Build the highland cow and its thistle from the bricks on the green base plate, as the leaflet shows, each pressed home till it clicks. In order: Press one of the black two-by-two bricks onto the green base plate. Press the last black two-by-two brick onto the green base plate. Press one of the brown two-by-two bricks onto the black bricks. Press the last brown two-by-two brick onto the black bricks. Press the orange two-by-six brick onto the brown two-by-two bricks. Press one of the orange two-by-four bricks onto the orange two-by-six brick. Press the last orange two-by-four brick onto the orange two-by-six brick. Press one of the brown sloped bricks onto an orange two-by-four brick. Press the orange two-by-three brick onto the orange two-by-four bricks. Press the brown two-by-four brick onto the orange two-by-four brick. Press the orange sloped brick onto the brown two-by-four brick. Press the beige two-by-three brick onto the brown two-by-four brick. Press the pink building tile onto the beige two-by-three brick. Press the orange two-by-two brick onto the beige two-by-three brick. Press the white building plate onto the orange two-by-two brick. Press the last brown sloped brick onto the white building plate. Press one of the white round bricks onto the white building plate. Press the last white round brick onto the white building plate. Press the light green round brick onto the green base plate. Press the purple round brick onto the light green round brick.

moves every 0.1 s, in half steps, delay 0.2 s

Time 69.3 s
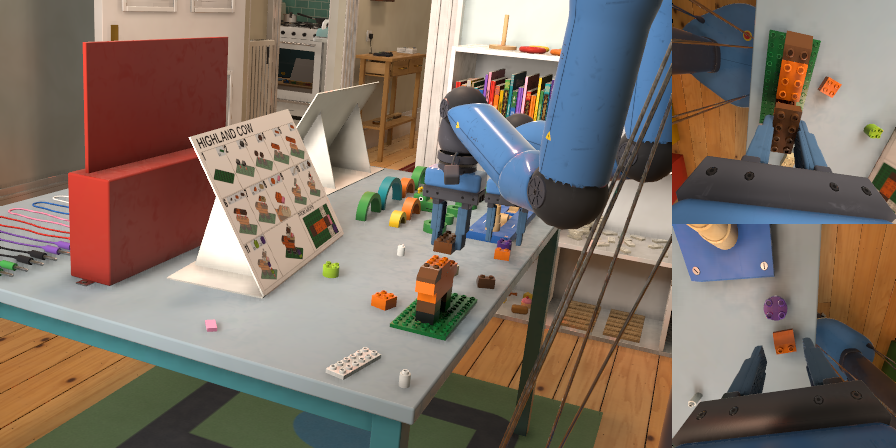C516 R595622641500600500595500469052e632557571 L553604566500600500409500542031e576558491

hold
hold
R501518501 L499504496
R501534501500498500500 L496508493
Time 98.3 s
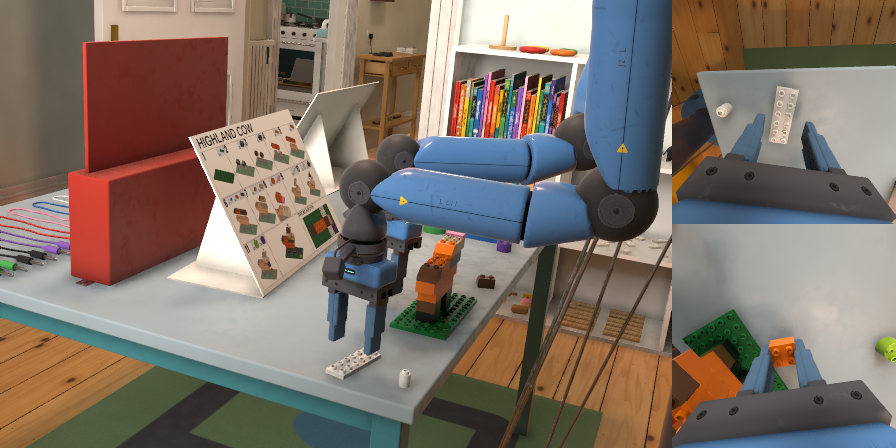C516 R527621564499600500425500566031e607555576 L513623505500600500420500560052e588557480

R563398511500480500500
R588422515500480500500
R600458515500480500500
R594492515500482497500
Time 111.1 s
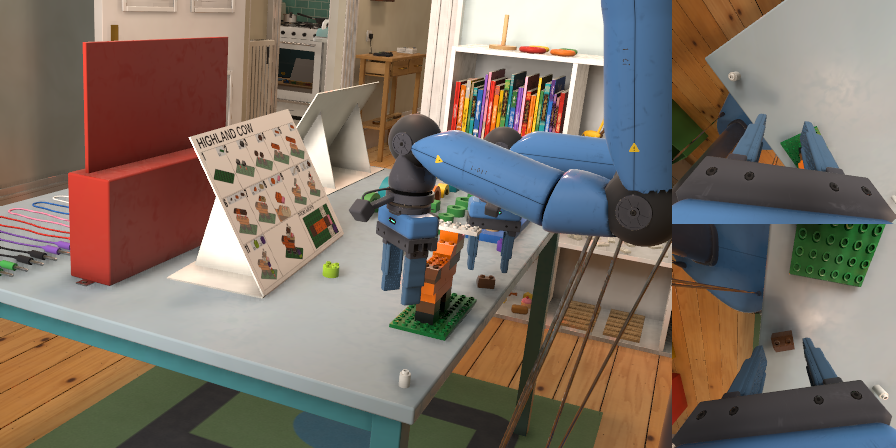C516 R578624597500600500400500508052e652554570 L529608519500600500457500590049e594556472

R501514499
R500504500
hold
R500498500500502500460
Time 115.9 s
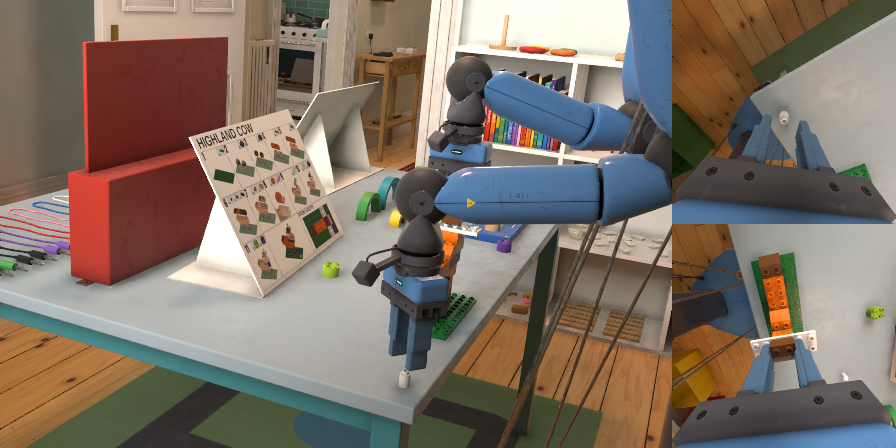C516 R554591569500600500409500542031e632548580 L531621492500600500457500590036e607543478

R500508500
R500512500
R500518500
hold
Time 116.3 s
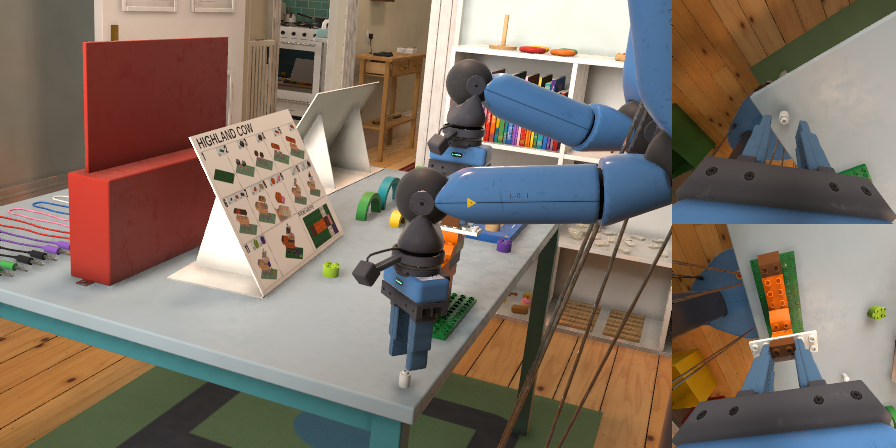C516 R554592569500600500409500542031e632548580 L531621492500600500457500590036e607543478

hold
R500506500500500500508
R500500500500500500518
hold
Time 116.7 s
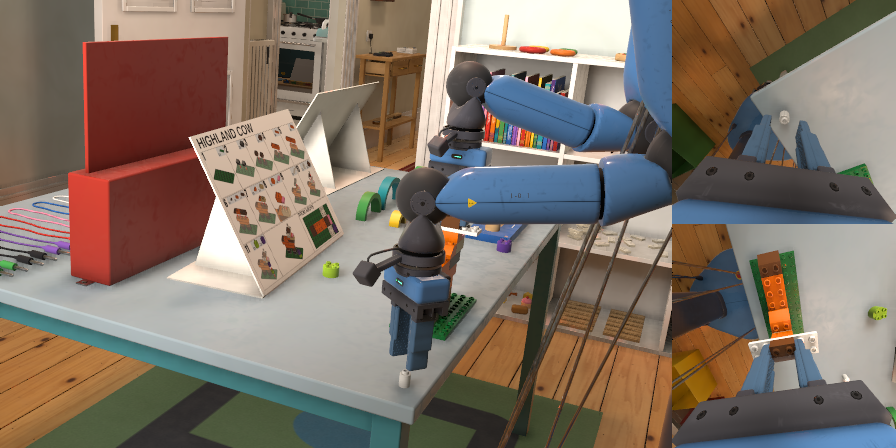C516 R554593569500600500409500542031e632548580 L531621492500600500457500590036e607543478

hold
hold
hold
hold
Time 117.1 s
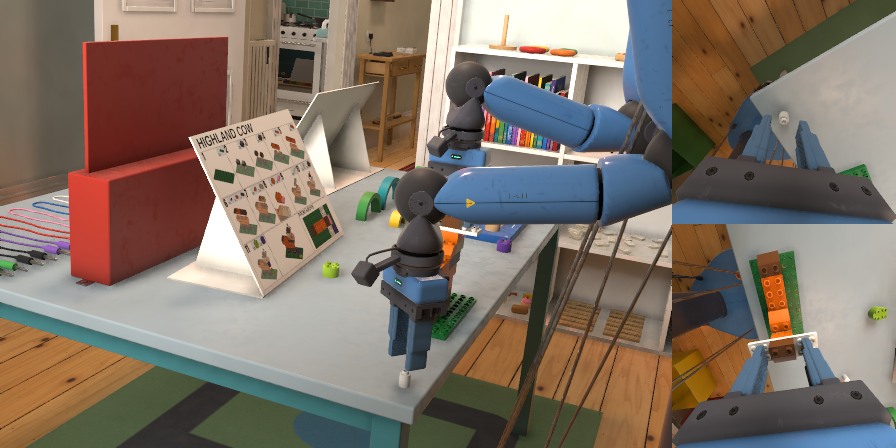C516 R554593569500600500409500542049e632548580 L530621492500600500457500590036e607543478

hold
R500482500
R500464506500500500487
R493458534500496500500
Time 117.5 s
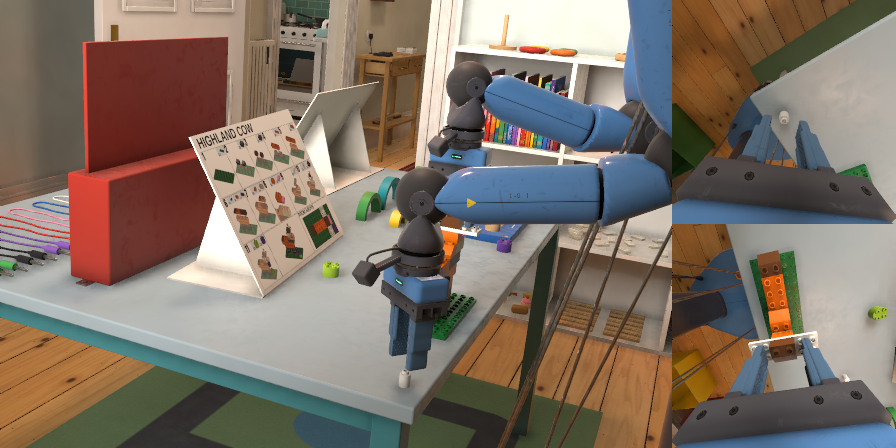C516 R554592569500600500409500542049e632548580 L531621492500600500457500590036e607543478

R485466567500490500500
R481496595500488500500
R477528612501486499500
R475546619501484499500
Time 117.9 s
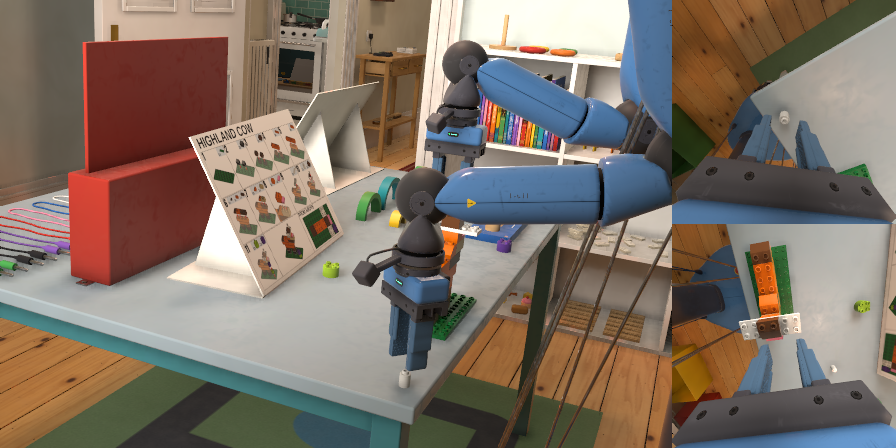C516 R552585579499600499407500537036e630548579 L531621492500600500457500590036e607543478

R477550618501484499500
R477552615503484500500
R477554615503484500500
R477558612501484501500
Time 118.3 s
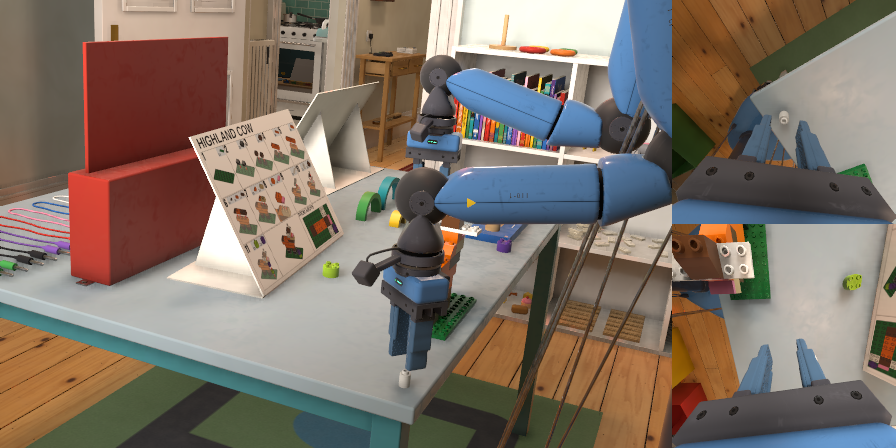C516 R547595604501600499404501526036e623548581 L530621492500600500457500590036e607543478

R477566606501486501500
R482576588503486500500
R488580564503486500500
R494568535
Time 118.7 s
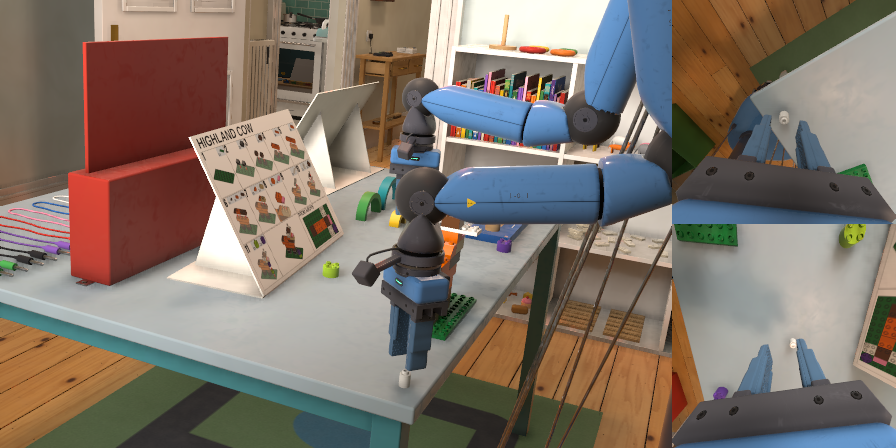C516 R542608628500600499401501515036e612546588 L531621492500600500457500590036e607543478

R498546510501496501500
R500524500
hold
hold
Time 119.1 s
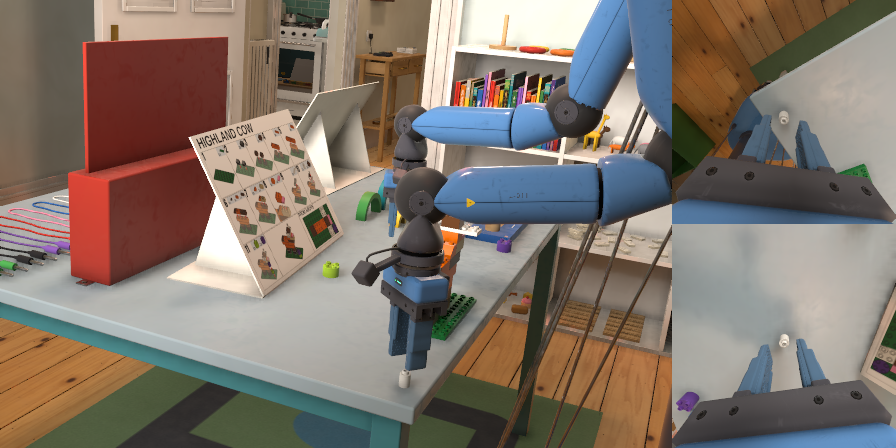C516 R540621634500600499400500510036e606544593 L530621492500600500457500590036e607543478

hold
R500518500
R500534500
R500534500
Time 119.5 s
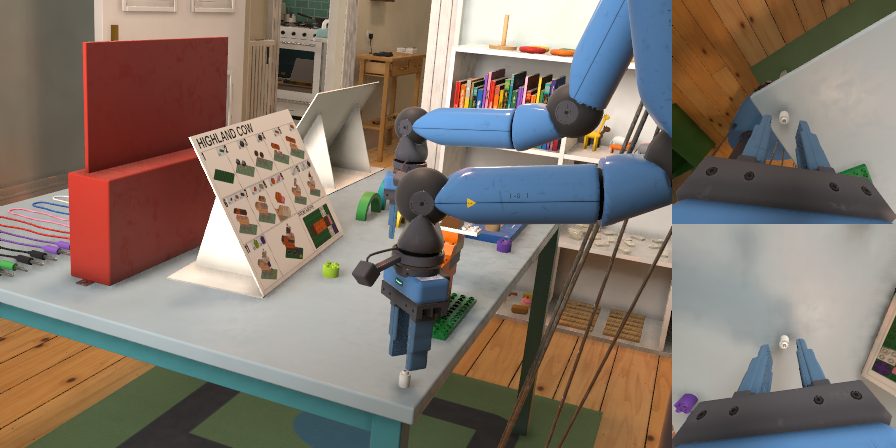C516 R540622634500600499400500510036e606544593 L531621492500600500457500590036e607543478

R500526500
R500514500
hold
hold
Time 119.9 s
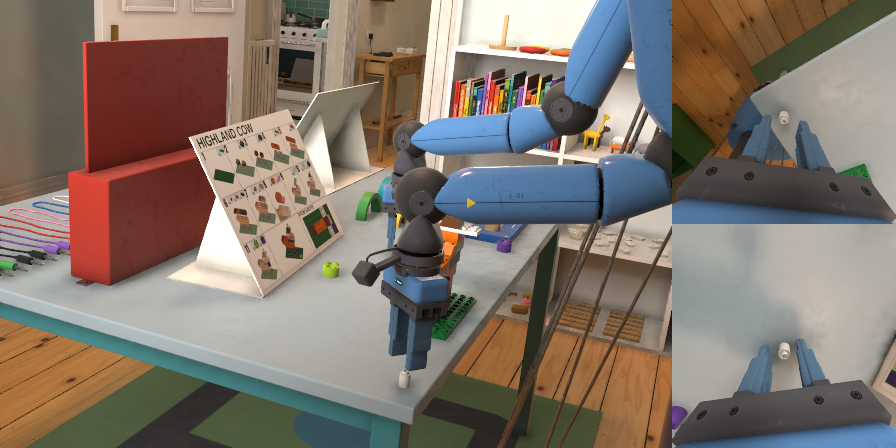C516 R540629634500600499400500509036e604543594 L530621492500600500457500590036e607543478

R500500500501500501464
hold
hold
hold
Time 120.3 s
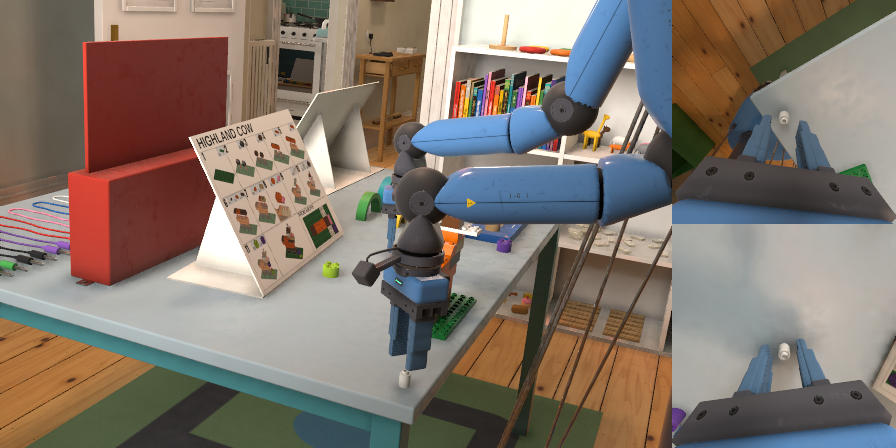C516 R540629634500600500400500510036e604543594 L531621492500600500457500590036e607543478

hold
hold
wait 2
R500482500
R500460497501496499500
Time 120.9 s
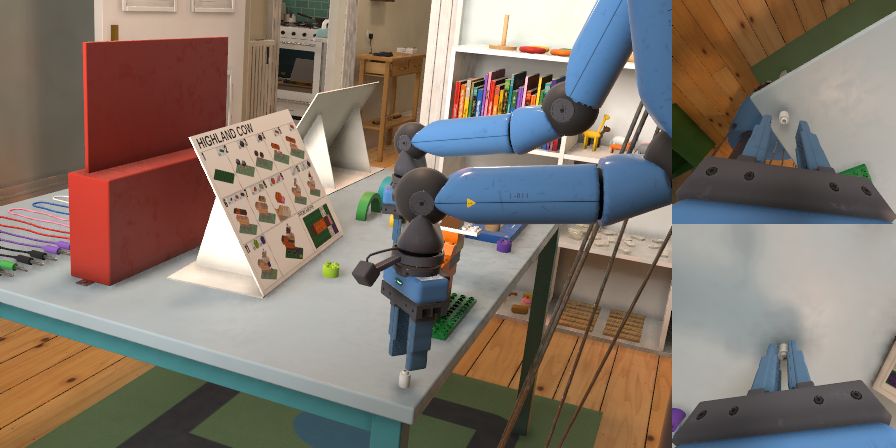C516 R540629634500600500400500509015e604544594 L531621492500600500457500590036e607543478

R501434480500478497500
R502416458499462499500
R504412432500452500500
R506418408500446500500
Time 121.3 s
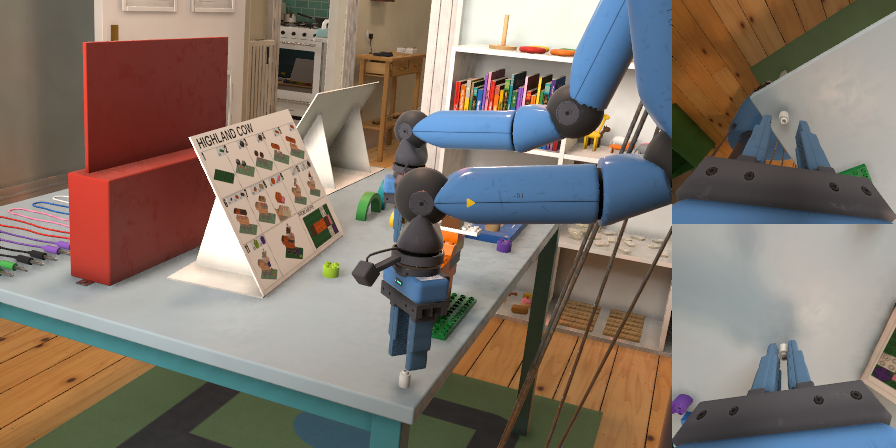C516 R540621633500600500400500502015e607545592 L530621492500600500457500590036e607543478

R507424397499444499500
R507430391499444499500
R506434390499446499500
R505436388499446499500
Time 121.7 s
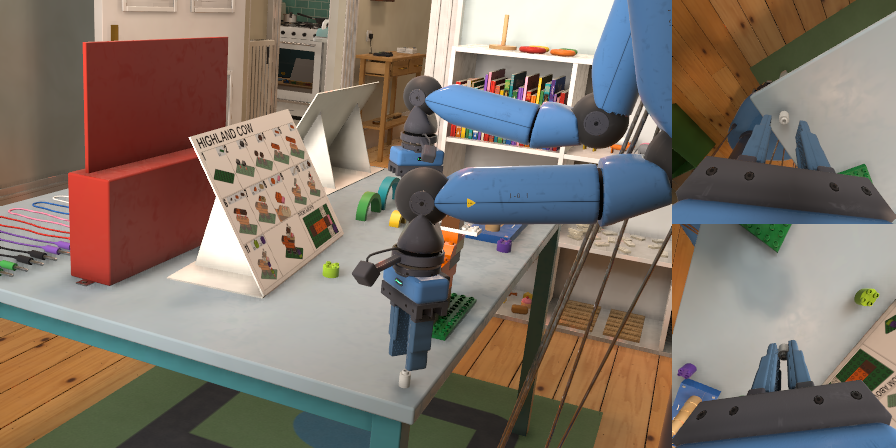C516 R542602615500600501407500464015e616547584 L531621492500600500457500590036e607543478

R506438387499444499500
R506446387497446500500
R506472393496448498500
R507502405499454499500
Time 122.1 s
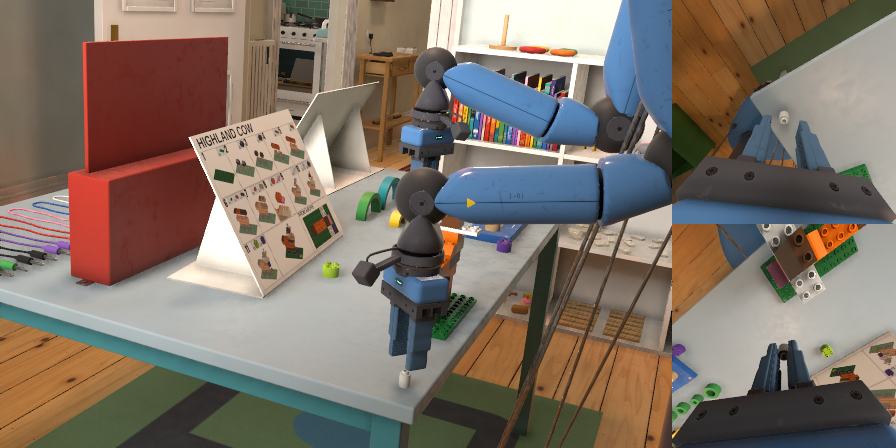C516 R543588591500600501429501430015e620547580 L531621492500600500457500590036e607543478

R503524444499468499500
R501534480499482499500
R500524497
hold
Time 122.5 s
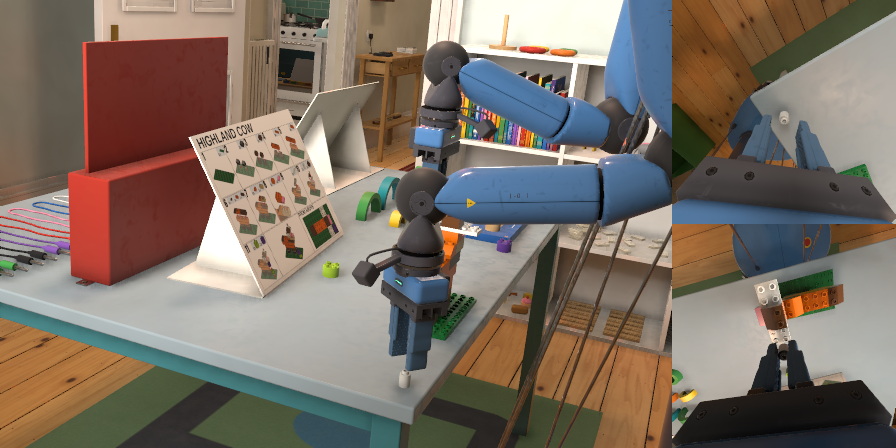C516 R544586572500600501455501411015e621548579 L531621492500600500457500590036e607543478

hold
hold
R500506500499500501500 L500518500
R500510500 L500534500
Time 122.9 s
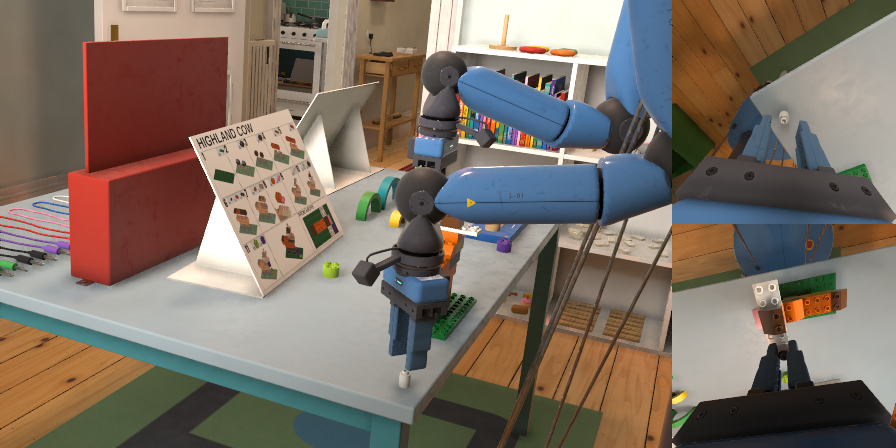C516 R544589572500600500458500409015e622548579 L531621492500600500457500590036e607543478

R500508500 L500536500
R499506499 L500526500
R500506500 L500514500
R500506500
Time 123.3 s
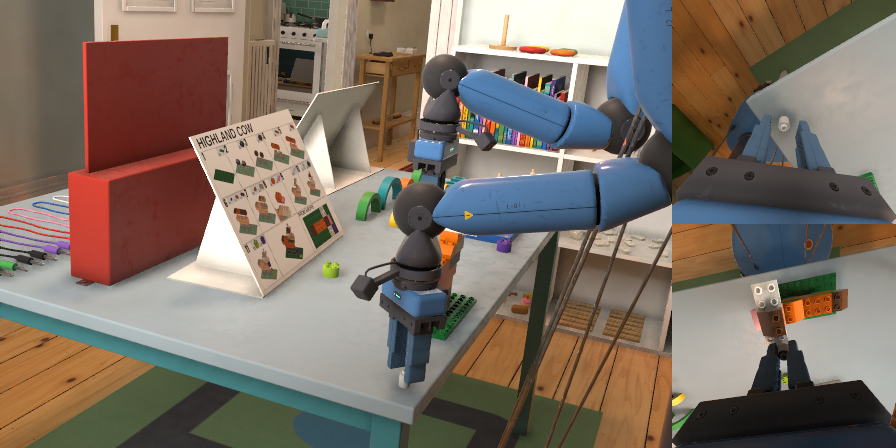C516 R544591571500600500458500409015e622548579 L530627492500600500457500590036e605544479

hold
hold
hold
R501500499
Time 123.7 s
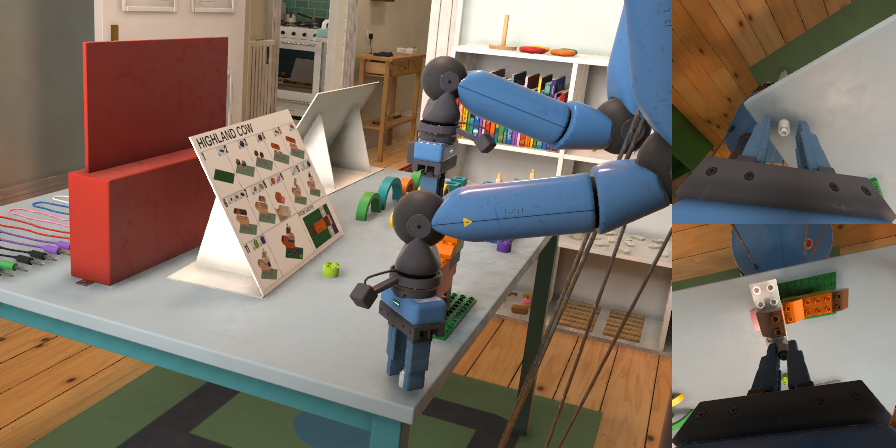C516 R544591571499600500458500409015e622548579 L530629492500600500457500590036e604544479

R501494499
hold
R500496500
hold
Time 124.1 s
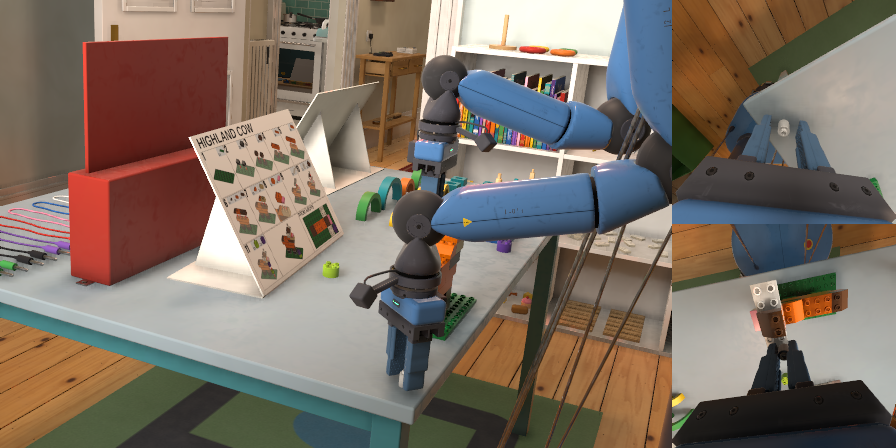C516 R544591571500600500458500409015e622548579 L530629492500600500457500590036e604544479

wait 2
R499500501500498500500
R499502501
R500504500
R500506500
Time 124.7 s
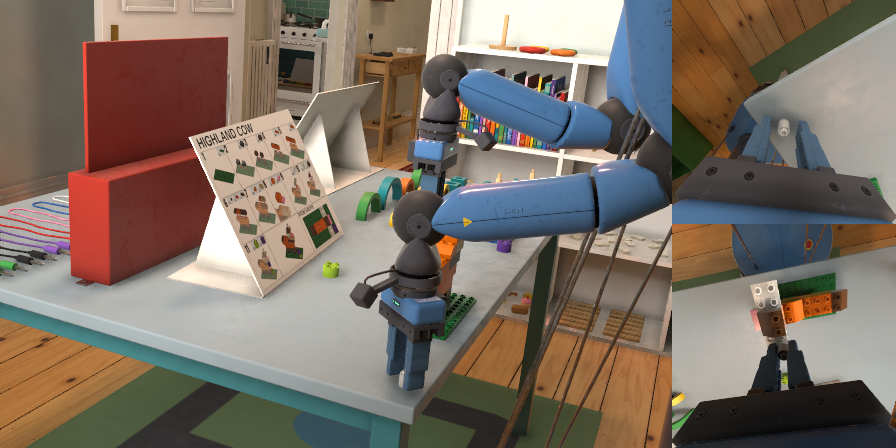C516 R544591571500600500458500409015e622548579 L530629492500600500457500590036e604544479

R500506500
hold
hold
R501498499 L500500500
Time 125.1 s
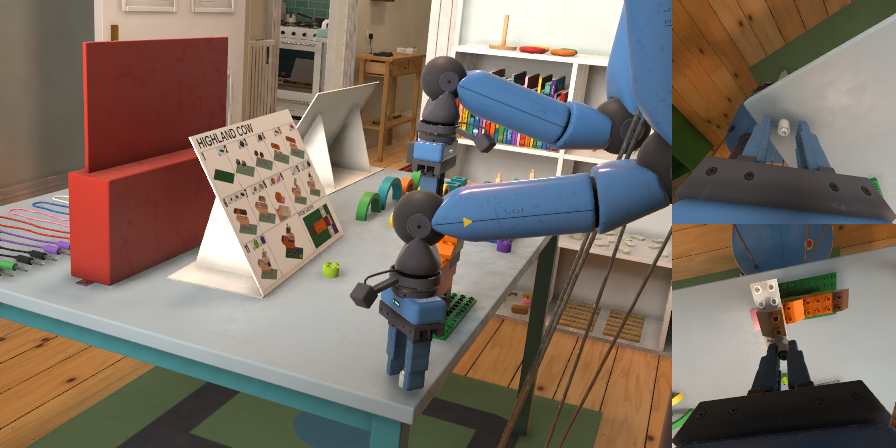C516 R544591571500600500459500409015e622548579 L530629492500600500457500590036e604544479

R501494499
R500494500
hold
hold
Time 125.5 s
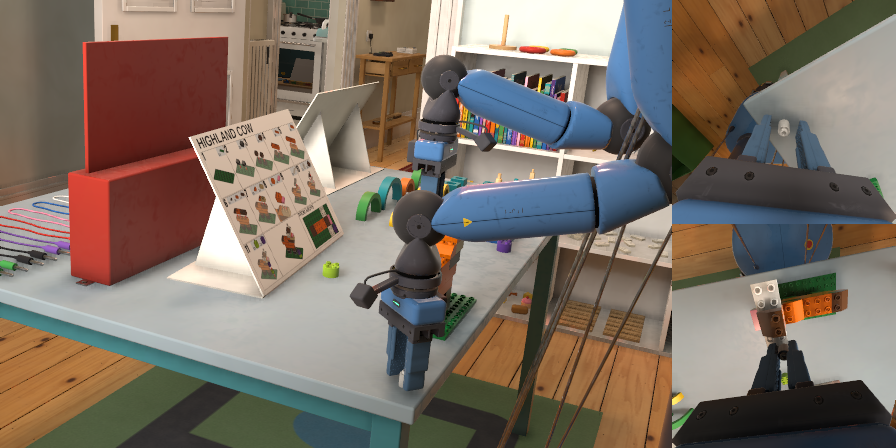C516 R544591571500600500459500409015e622548579 L530629492500600500457500590036e604544479

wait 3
R500502500
R500504500
R501506501
R501506501
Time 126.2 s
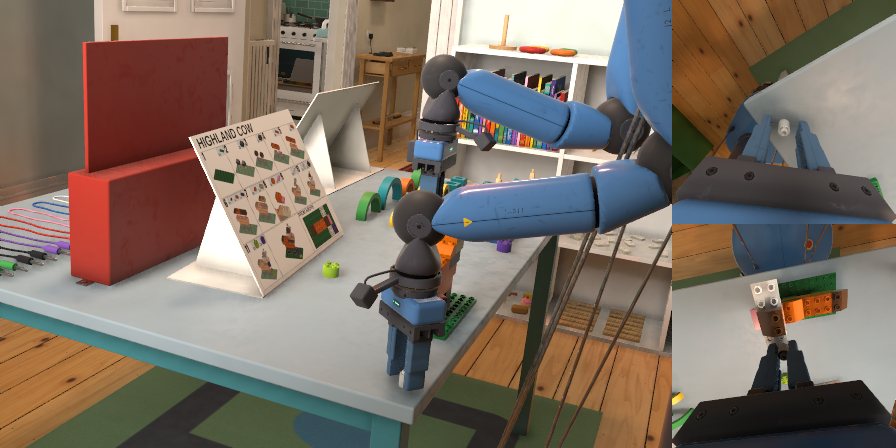C516 R544591571500600500459500409015e622548579 L530629492500600500457500590036e605544479

R500504500
hold
hold
R500504500499500499500
R500504500499500496500
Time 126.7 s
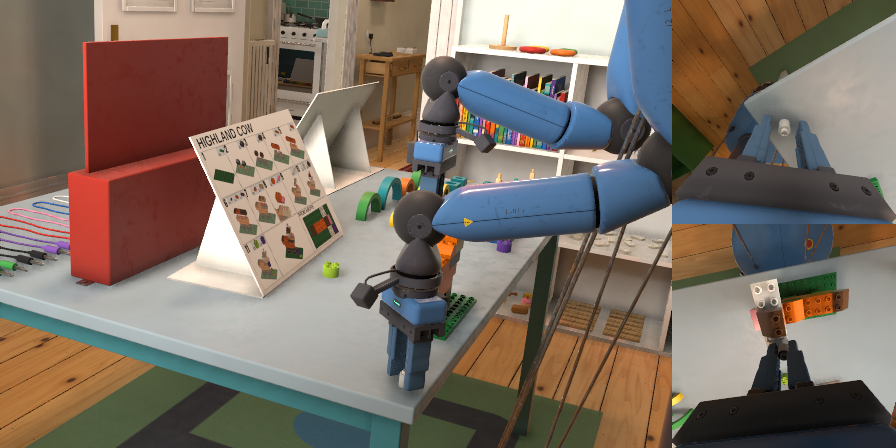C516 R544591571500600500459500409015e622548579 L531629492500600500457500590036e605544479

hold
hold
R501498499
R501494499
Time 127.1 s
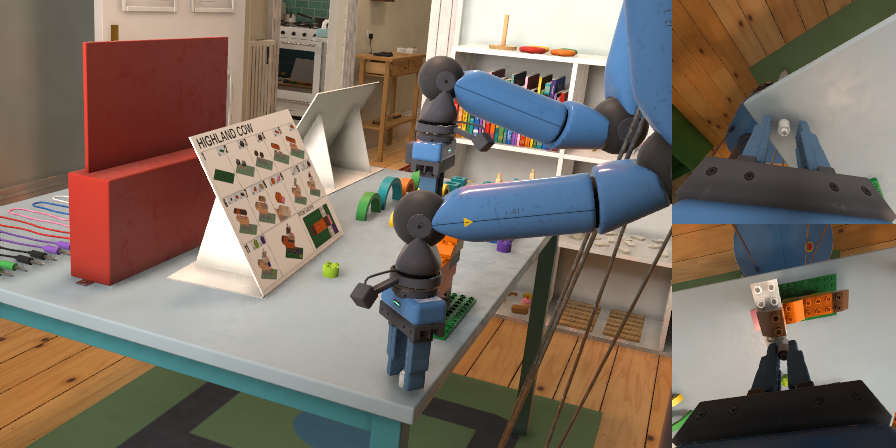C516 R544592571502600499459500409015e621548579 L531629492500600500457500590036e604544479

R501494499
hold
hold
hold
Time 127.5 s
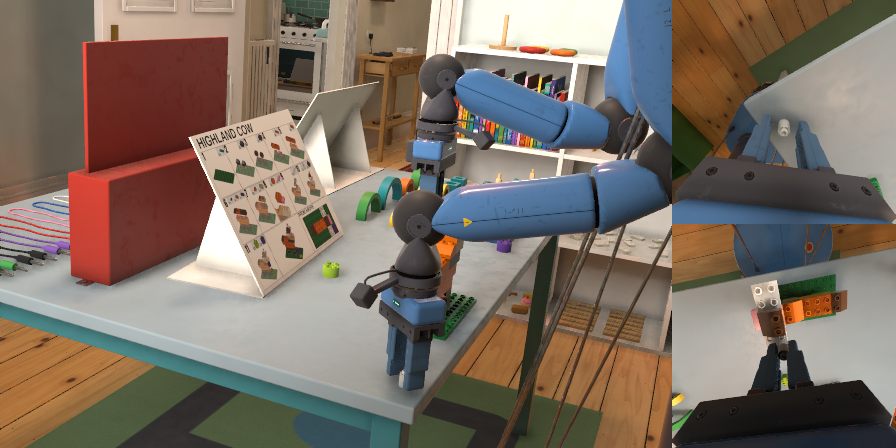C516 R544591571502600499459500409015e621548579 L530629492500600500457500590036e605544479

R500500503
R500502503
hold
R500504500
R500506500
R500506500
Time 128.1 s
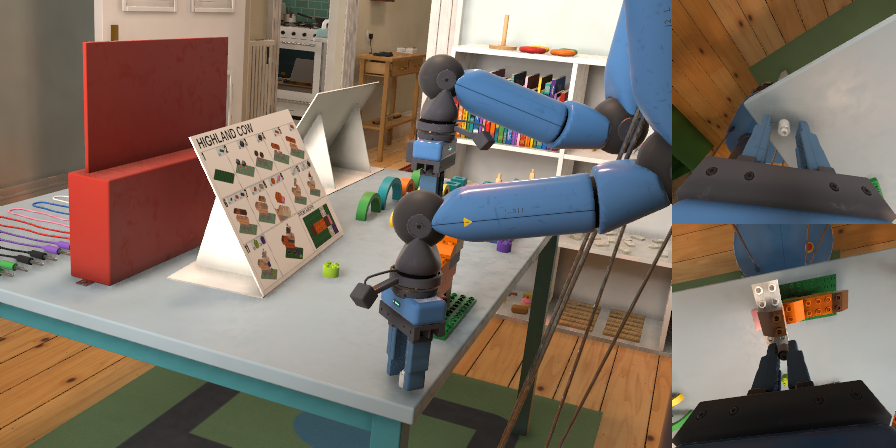C516 R544591572502600499459500409015e621548579 L530629492500600500457500590036e605544479

hold
R500502500
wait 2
R500504500
R500504500499500499500
R500504500
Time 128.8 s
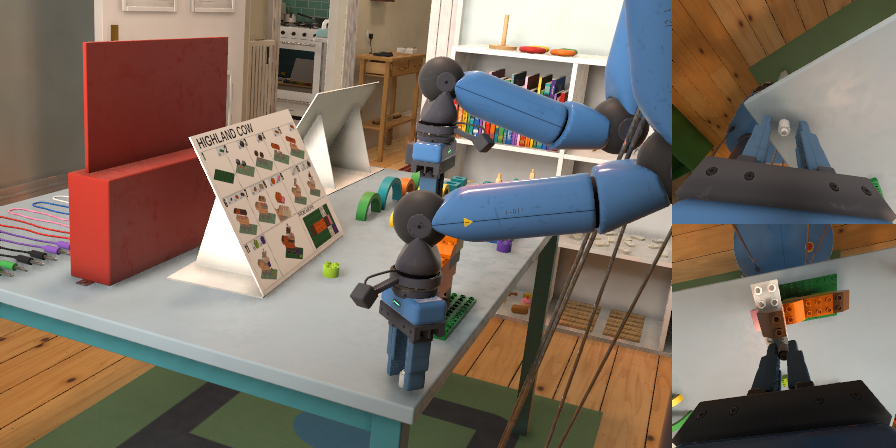C516 R544592572502600499459500409015e621548579 L531629492500600500457500590036e605544479

hold
hold
R500504500
R500506500
R500506500
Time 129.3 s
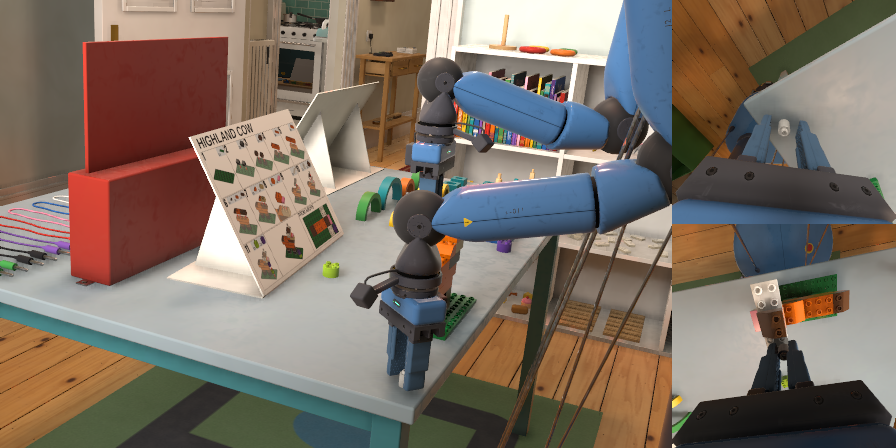C516 R544592572502600499459500409015e621548579 L531629492500600500457500590036e604544479

hold
hold
R500502500500500500509 L500500500500500500464
R500500500500500500518
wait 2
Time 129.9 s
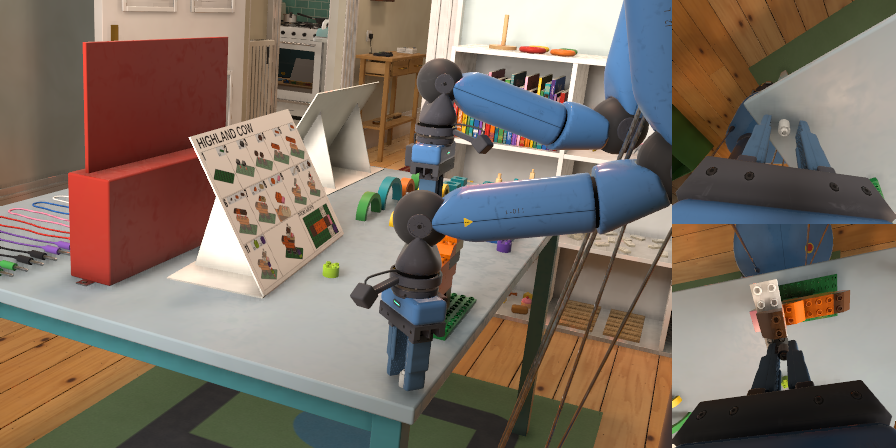C516 R544593572502600499459500409015e621548579 L531629492500600500457500590036e605544479

hold
R500498500
hold
hold
hold
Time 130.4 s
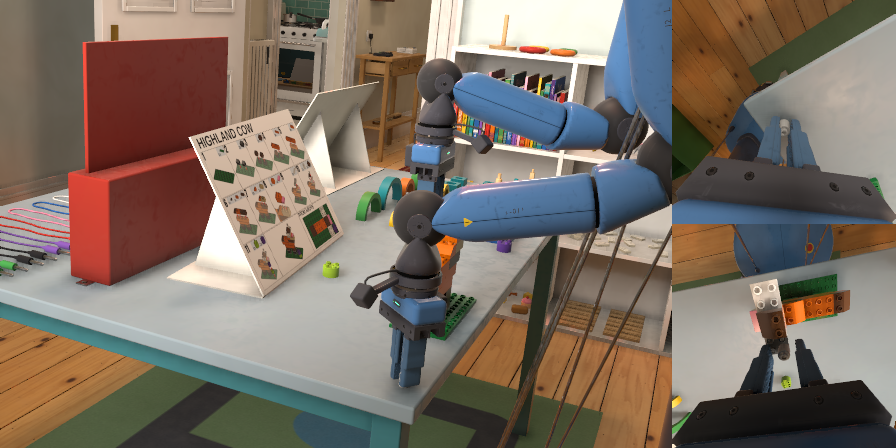C516 R544593572502600499459500409033e621548579 L531629492500600500457500590014e605544479

R500484500 L500484500
R500468503500502500519 L503466503500502500500
R491468514497516494500 L509442516500512500500
R480478526493534490500 L515426535500522500500
R470498535489546485500 L525426561500528500500
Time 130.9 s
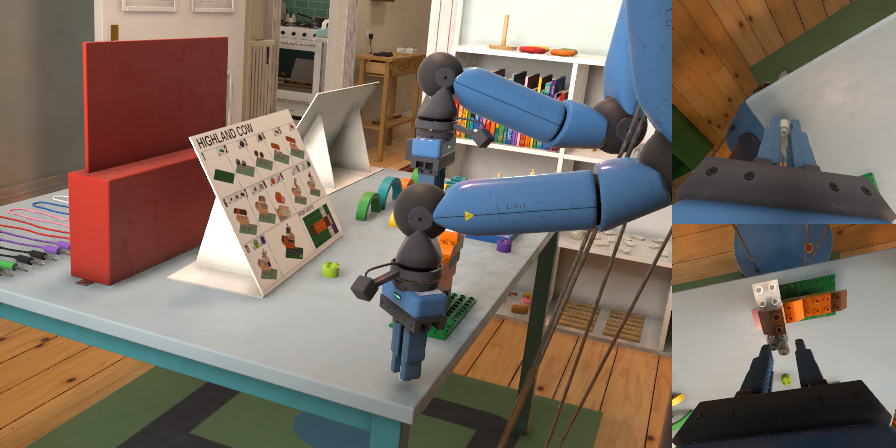C516 R544589572502600499458500409033e620547579 L531625492500600500458500591014e606543478

R467516541485554484500 L535436584500532500500
R465524539484556482500 L543446599501534499500
R467528538482556483500 L547454603500534497500
R465530536481556488500 L547458603500534497500
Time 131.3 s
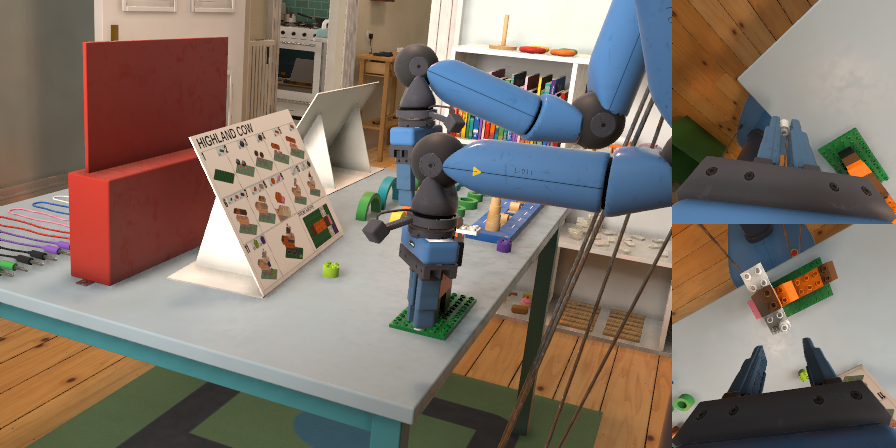C516 R538588579510599489431499427052e610546580 L536610505499600499476500597014e607542469

R465530536481558490500 L547460606501534499500
R463528536479558492500 L547460606501534499500
R461530535478556496500 L547460606501534499500
R460530536477556499500 L547460606500534497500
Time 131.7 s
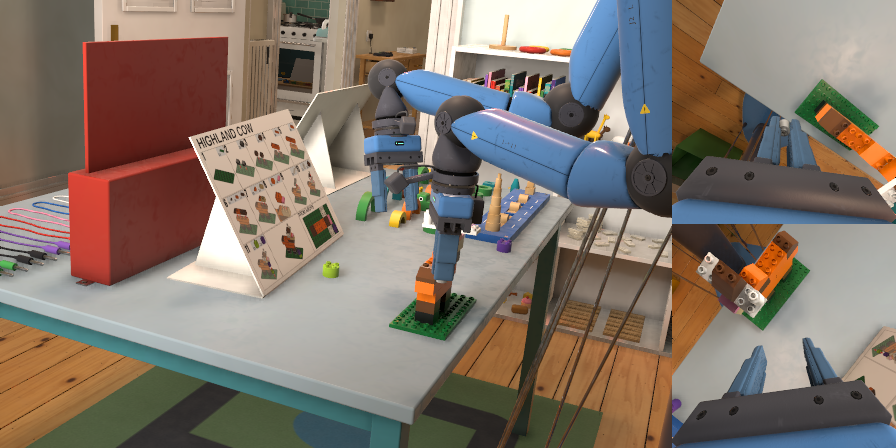C516 R530595587512594469407500464052e601544586 L546600527499600499502501600014e593544463

R458532535479556500500 L547460606500534497500
R456534532479556503500 L543462599501532499500
R455534527478558506500 L538470584501526499500
R453536523480558507500 L527490557501518499500
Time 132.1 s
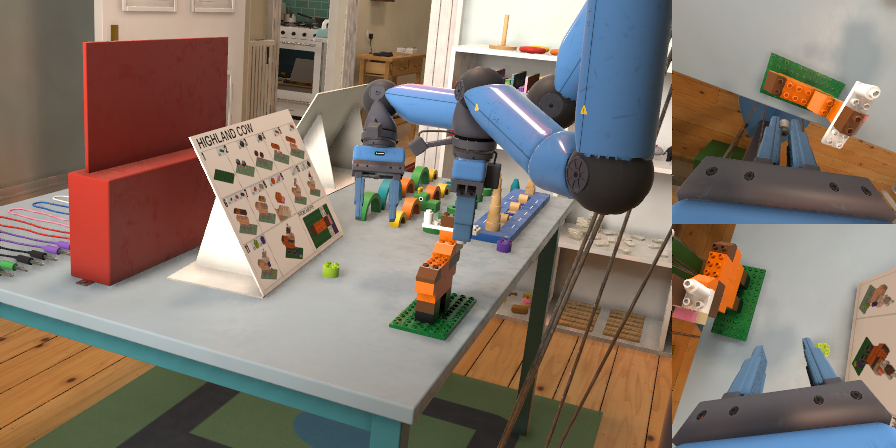C516 R521602595497587451400501506052e596541593 L556592550499600499527501596014e581547475

R451538517481556509500 L514506530501510499500
R453538505484552512500 L506508513
R461536495487546512500
R472530487492530510500
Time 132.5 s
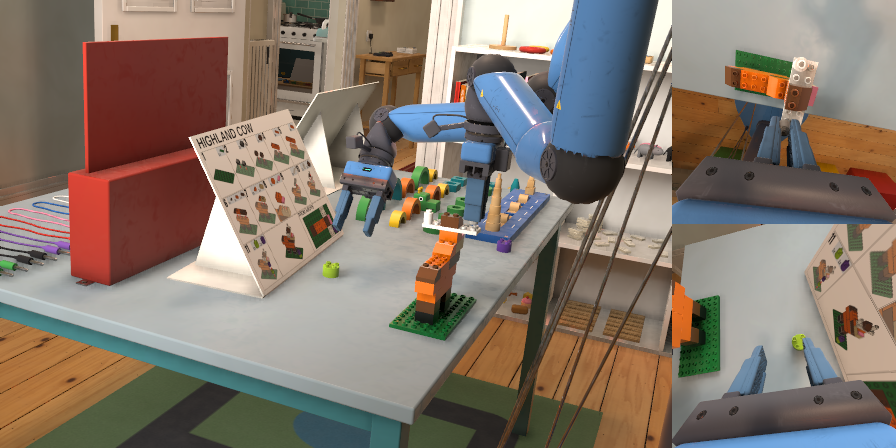C516 R511610600471577444412501548052e595540597 L562589563500600500541500591014e578548486

R481522485497516505500
R491512490
hold
hold
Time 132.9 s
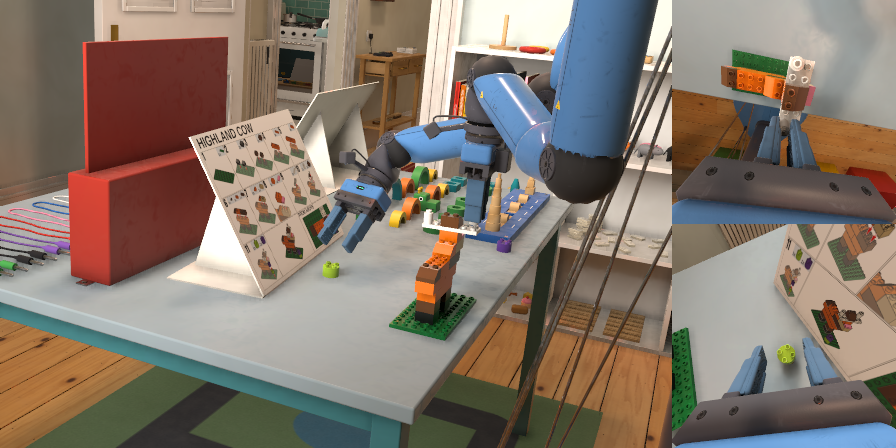C516 R504617598453571448426501568052e596541596 L562589563500600500541500591014e578548487

hold
L500490500
L500476500
L500454500504500502500
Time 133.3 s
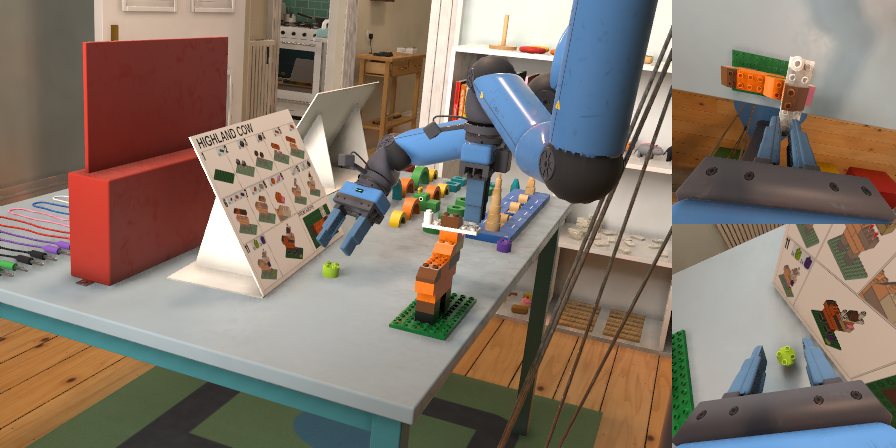C516 R504617598452571448427500568052e596541595 L562589563500600500541500591014e578548487

L500446500507500502500
L501490499500500500500
L500542497493500498500
L500550500
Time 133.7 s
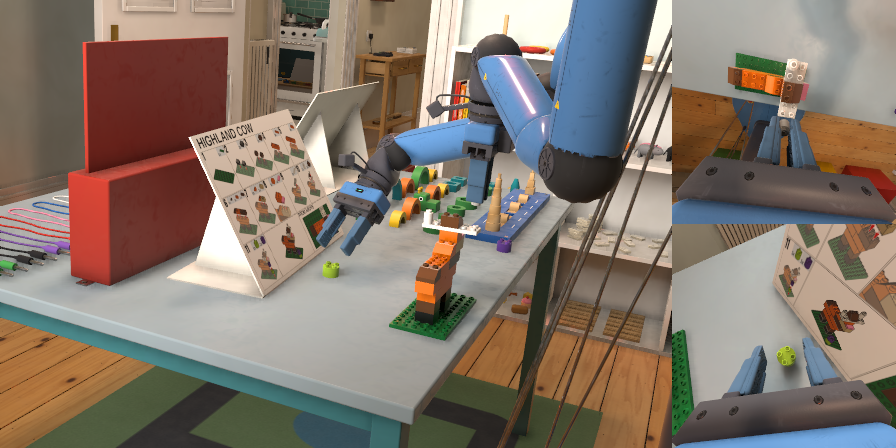C516 R504617598452571448427500568052e596541595 L562581563499600503541497591014e577548487

L500532500
L501514499500500500500
hold
L500500500
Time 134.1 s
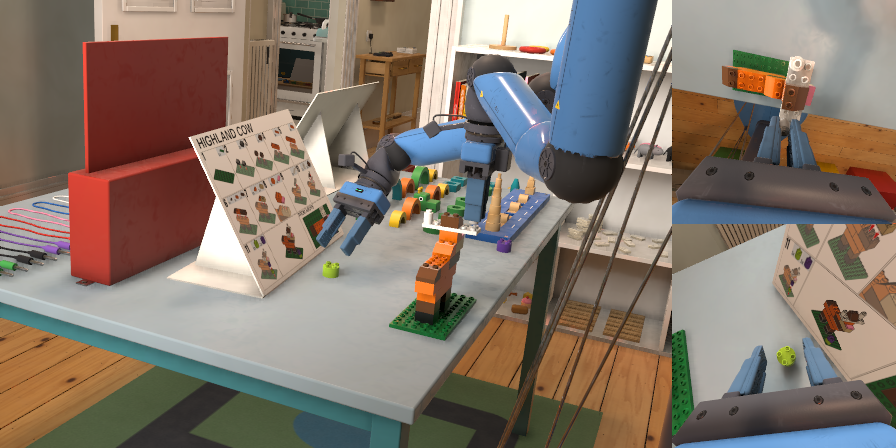C516 R504617598452571448427500568052e596541595 L562589563500600500541500591014e578548487

hold
R500504500 L500500500
R496522496 L500504500
R492542491 L500508500499500501500
